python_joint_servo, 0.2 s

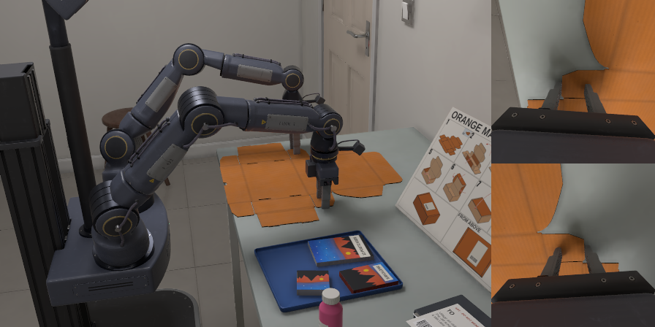R joints -9 43 -4 62 -13 76 10, 591 -186 14, -1 8 -100, -2 -100 -8, 41. L joints -12 45 -7 61 -11 76 9, 595 162 14, 0 -8 -100, -1 -100 8, 41. Torso joints 268. Base. Camera 238 -1474 733, 11 90 -42, 99 -15 -6
right.servo_j([-0.149, 0.759, -0.078, 1.087, -0.225, 1.331, 0.172])
right.gripper.move(0.041)
left.servo_j([-0.205, 0.788, -0.114, 1.064, -0.192, 1.329, 0.162])
left.gripper.move(0.041)
torso.move(0.268)
base.move(0.000, 0.000, 0.000)

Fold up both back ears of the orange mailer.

right.servo_j([-0.163, 0.753, -0.082, 1.092, -0.232, 1.328, 0.183])
right.gripper.move(0.040)
left.servo_j([-0.217, 0.790, -0.118, 1.059, -0.197, 1.338, 0.172])
left.gripper.move(0.040)
